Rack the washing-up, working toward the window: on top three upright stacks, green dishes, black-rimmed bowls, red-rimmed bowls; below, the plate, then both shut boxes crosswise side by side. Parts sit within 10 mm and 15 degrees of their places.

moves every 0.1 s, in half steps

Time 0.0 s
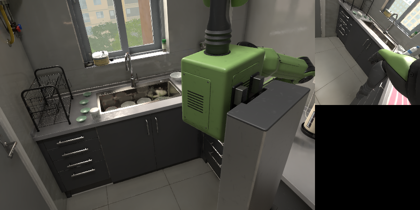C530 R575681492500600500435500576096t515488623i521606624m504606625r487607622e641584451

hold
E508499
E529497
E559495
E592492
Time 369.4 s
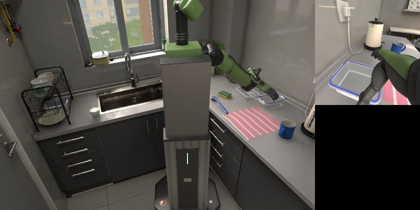C530 R696693595547588511532495405096t515464608i521629608m504630609r487630605e633641548

R507510499
R501502498
hold
hold
R504506502498500504500
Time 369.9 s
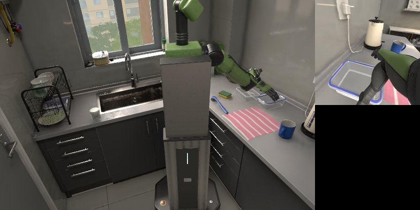C530 R696694594546588511531496405096t515464608i521629608m504630609r487630605e632641549

R508514502498500508500
R513524505498500512500
R518532505498500517500
R517530507499498515500
R513526505500498512500
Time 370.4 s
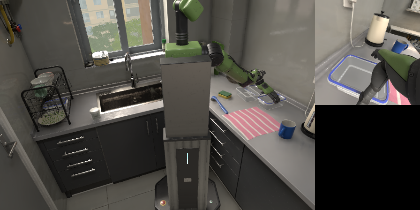C530 R700701596535593510532498405096t515464608i521629608m504630609r487630605e631639558

R508520502502500508500
R504512502
R502506501502500501500
hold
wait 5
R501498498
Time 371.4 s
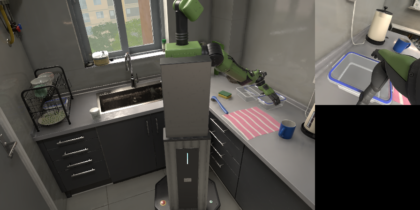C530 R701704596532594511532500405096t515464608i521629608m504630609r487630605e630637561

hold
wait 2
Rt500508506i500490507m500491507r500491507
Rt500513510i500487510m500487510r500488510
Ri500487509m500487509r500488509
Rt501508505i500488508m500487508r500488508
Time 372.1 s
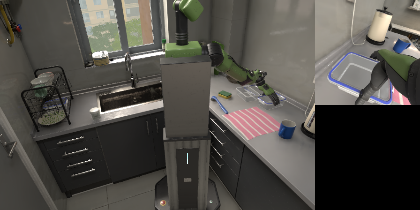C530 R701703596532594511532500405096t515473615i521619616m504619618r487619614e631637561

Rt500503502i500496502m500498500r500499500
R499504502t500513505i500490503m500496499r500497501
Rt500529510i499484504m500493500r500496501
Rt500533510i499480505m500490501
Rt500534509i499476507m500485504
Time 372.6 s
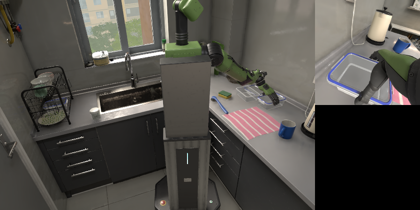C530 R701703596532594511532500405096t516476617i521616618m504616618r487617616e631637561

Rt499538509i500475508m500485505
hold
Rt498537508m500485504r501495502
hold
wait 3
R500500500
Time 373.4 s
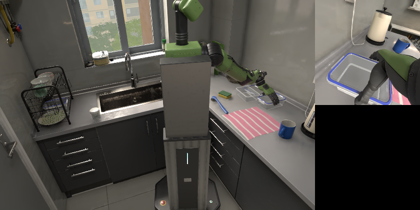C530 R701703596533594511532500405096t517477617i522616618m504616620r488617616e631637561

R501494503499500502500t496537508i499474507
R500484504497500501500
R500476504
R499474502496500498500
R498476499
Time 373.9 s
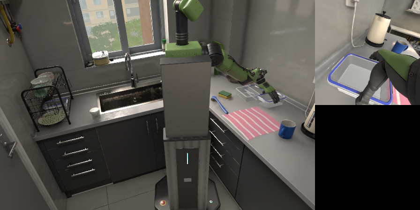C530 R701699596532594509532498405096t514477617i521616618m504616620r488617616e631637560

R498482499498500499500
R500490500
hold
hold
R493484501499502497500
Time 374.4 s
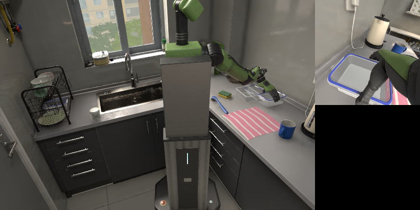C530 R701697596533594508532497405096t514477617i521616618m504616620r488617616e632636560

R485464503498502495500
R472442510496500491500t500536508m501484503r500494502
R460430515496494491500
R451436523498482492500
R446450532497472496500
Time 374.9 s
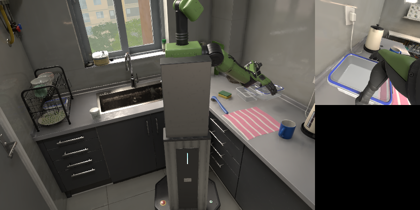C530 R693683599539592507536492407096t515477617i521616618m504616620r488617615e634638553

R449466538500464500500
R456480542501462503500
R461492542502464505500
R463496543502464505500
R464498544502462505500
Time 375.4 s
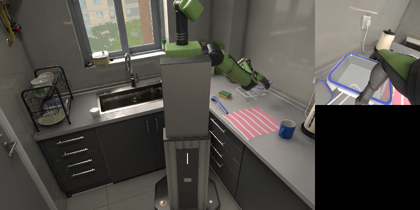C530 R681678611532592520565494424096t515477617i521616618m504616620r488617615e633641548

R464500544502462505500
R465500547502464505500
R467500548503464504500
R467502548501462503500
R464504549501462503500
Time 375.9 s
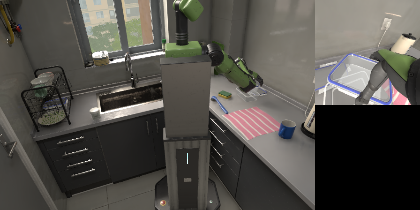C530 R672678623520593530587497451096t515477617i521616618m504616620r488617615e630644548

R464504549501464503500
R462502548501464503500
R461502550499462502500
R461502550499462502500
R459502550497464501500
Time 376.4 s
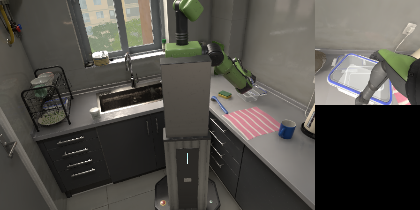C530 R661679636507594534599498484096t515477617i521616618m504616620r488617615e626647551

R456500551498464499500
R454500555498464499500
R451502555496464500500
R449502561493464501500
R446504569492464502500
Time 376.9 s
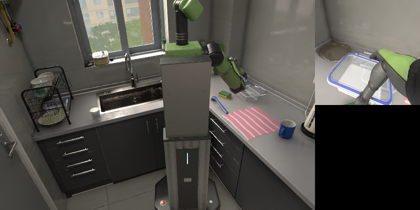C530 R649680651496595530598499518096t515477617i521616618m504616620r488617615e618650559

R443506578491466504500
R440510584490468506500
R441516586493470508500
R441520586498474508500
R441528582506476506500
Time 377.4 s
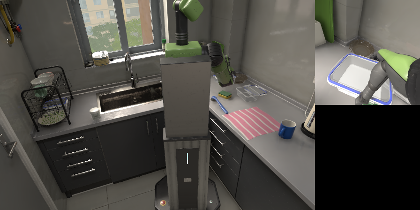C530 R633683673483596520589506545096t515477617i521616618m504616620r488617615e605646579

R443536576514476503500i499475507m501485503r500493503
R454552559516478500500
R465562543517482498500
R481560522513488498500
R494550506
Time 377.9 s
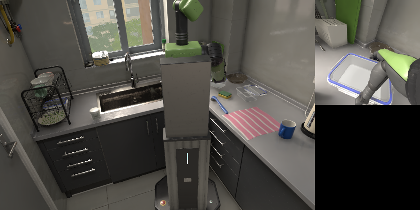C530 R621697688478594527579500562096t515477617i521616618m505616620r487617616e596643587

R504534497
R502522496500500500500
R500510500
hold
hold
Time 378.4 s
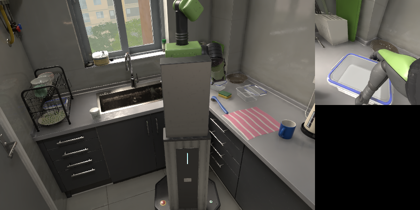C530 R622702688478594528578500562096t515477617i521616618m505616620r487617616e596642588

hold
R501500498t500518506i499488505m501493502r500496502
Rt501500500i500500501m500500501r500500501
Rt501498499i500501499m500501499r500501499
Rt499497498i500502498m500502498r500503498
Rt498497498i500503497m500503497r500503497
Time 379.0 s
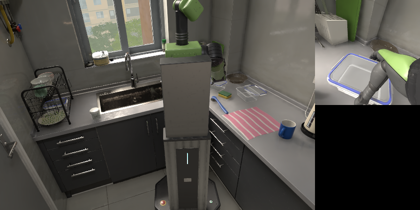C530 R622703688478594528578500562096t516474616i521619617m504618619r487619614e596642588

Rt500494495i500508494m500508493r500508494
Rt499491491i500510491m500511490r500508493
Rm500508493r500508493
Rt499497496
Ri500501499
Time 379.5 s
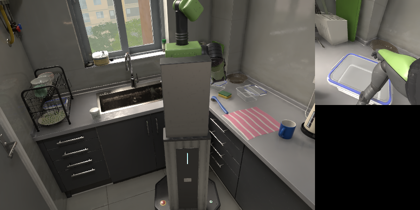C530 R622702688478594528578500562096t515465607i521629608m504629609r487630605e596642588

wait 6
R501494498
R505486496498500499500
R511470488496500495500
R518448480494500494500
R509432480492500493500
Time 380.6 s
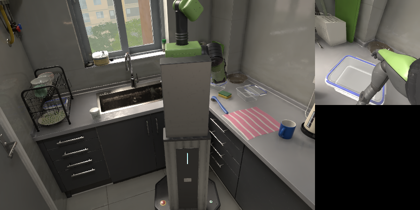C530 R624696685481595525579499562096t515465607i521629608m504629609r487630605e598645585

R487424486494496494500
R462426498496492498500
R441432511500488500500
R425438520501486503500
R419444524502486505500
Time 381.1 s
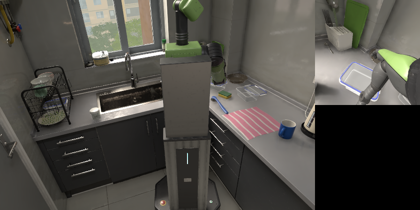C530 R614677685481596522574499568096t515465607i521629608m504629609r487630605e595646585

R416448525503486506500
R415452526503484506500
R414454528503484506500
R412456527503484506500
R416458525505486507500
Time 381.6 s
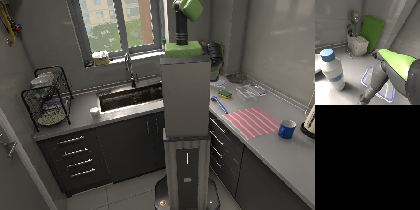C530 R591664692473594521563501577096t515465607i521629608m504629609r487630605e585642592

R421462523506486506500
R435468519504488505500
R454476513503492504500
R473488508503496504500
R487496502
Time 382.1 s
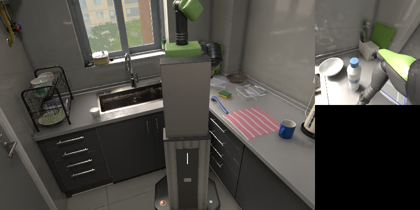C530 R576657696467592522556500583096t515465607i521629608m504629609r487630605e577639596

hold
hold
hold
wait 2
R500502500
hold
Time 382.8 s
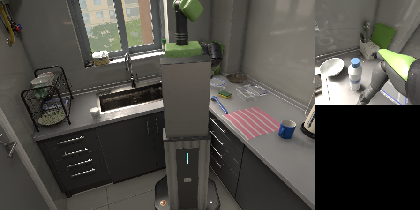C530 R576657696467592522556500583096t515465607i521629608m504629609r487630605e577639595

hold
hold
B500500496
B498500483
B497500466
R504498497500500500500 B495500450
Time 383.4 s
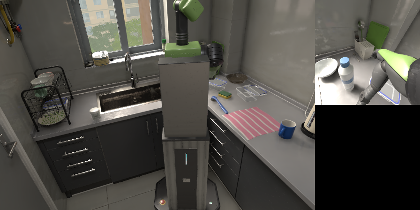C530 R584657693468592524560500580096t515465607i521629608m504629609r487630605e581640592

B494500439
R503498499 B494500433
R501498498 B494500434
B494500440
B495500451
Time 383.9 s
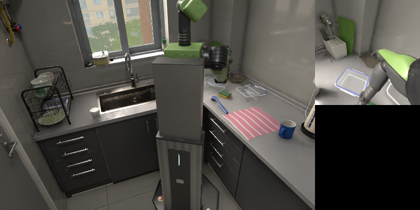C530 R628657669475592531578500562096t515465607i521629608m504629609r487630605e597639575

R498500502 B497500467
B499500484
R495502505
hold
hold
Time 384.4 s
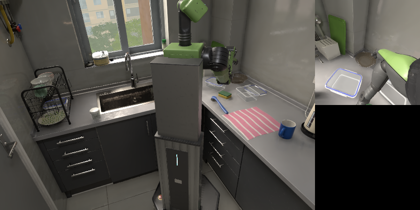C530 R634657665476592532581500559096t515465607i521629608m504629609r487630605e601639570

hold
hold
hold
hold
R500502500
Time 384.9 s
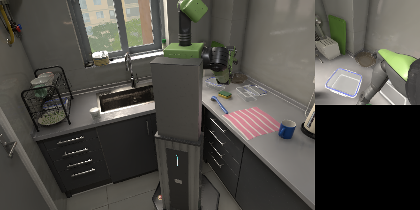C530 R634657665476592532581500559096t515465607i521629608m504629609r487630605e601639570

R500510500e500510500
R500524500e500524500
R500538500e500538500
R500548500e498544498
R500550500e498544498
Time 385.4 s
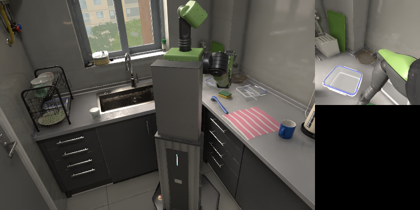C530 R634666665476592532581500559096t515465607i521629608m504629609r487630605e601647569

R498544500e500542500
R498542500e500542500
R500540500e500542500
R500544500e500542500
R500542500e500542500
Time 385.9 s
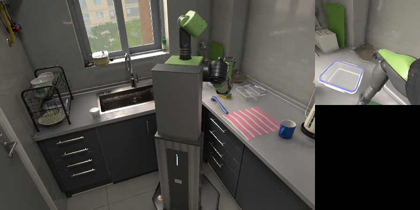C530 R634678665476592532581500559096t515465607i521629608m504629609r487630605e601658569

R500540500e500540500
R500538500e500540500
R500540500e500540500
R500540500e500540500
R500534500e500538502
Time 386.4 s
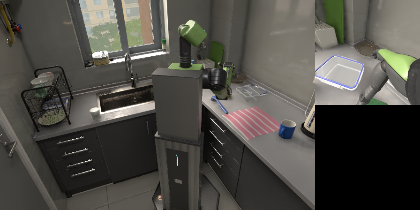C530 R634689665476592532581500559096t515465607i521629608m504629609r487630605e601669569

R498524500e501534504
Re499520504
hold
hold
R500502500
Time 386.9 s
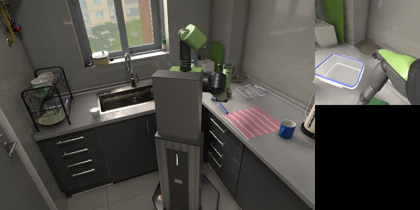C530 R633691665476592532581500559096t515465607i521629608m504629609r487630605e601673570

hold
E501500
E514500
E539500
E572500
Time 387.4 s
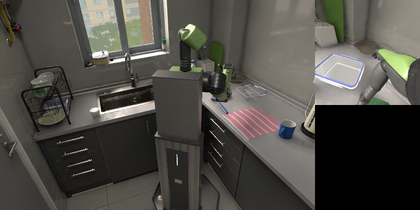C530 R634691665476592532581500559096t515465607i521629608m504629609r487630605e601673570

E604500
E629500
E643500
E646500
E635500
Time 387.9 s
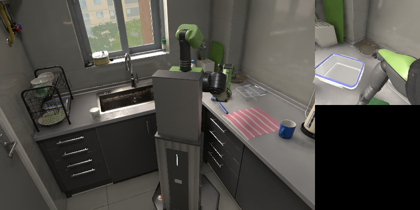C530 R634691665476592532581500559096t515465607i521629608m504629609r487630605e601673570

E612500
E579500
hold
hold
hold
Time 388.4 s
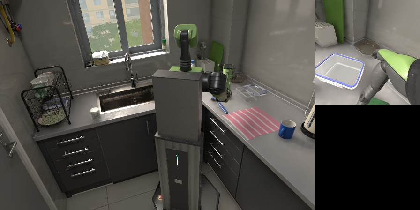C530 R634691665476592532581500559096t515465607i521629608m504629609r487630605e601673570

hold
hold
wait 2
R495500512
R491500526502498501500
R484502544505496503500
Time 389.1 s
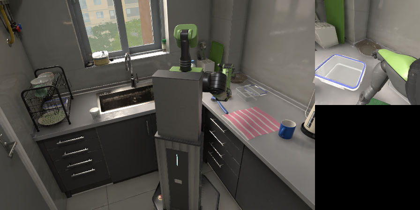C530 R633691668475591533580500560096t515465607i521629608m504629609r487630605e600672571

R480508552505496503500
R482512545505496503500
R487514529
R494510514
hold
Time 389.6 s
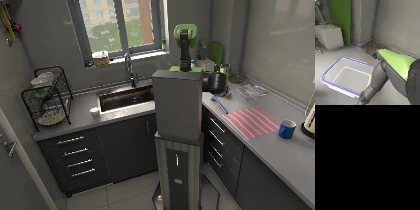C530 R629694677472590535578500562096t515465607i521629608m504629609r487630605e599666577

hold
hold
R497512503502500499500
R493526506502500501500
R489538512502500501500
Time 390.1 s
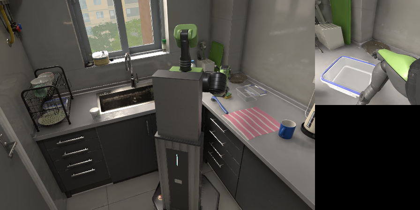C530 R628697678472589536578500562096t515465607i521629608m504629609r487630605e598666576

R488540516502500501500
R489534513502500501500
R494522508502500501500
R497512503
hold
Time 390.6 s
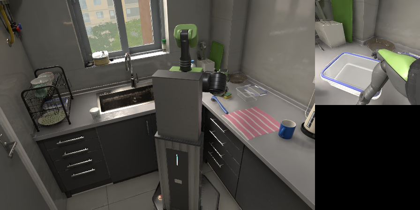C530 R626704681471588537578500562096t515465607i521629608m504629609r487630605e597666577

hold
hold
Rt500506506i500492507m500491507r500492507
Rt500511509i500488509m500488509r500488510
Rt500511508i500488509m500488509r500488509
Rt500508505m500488508r500487508
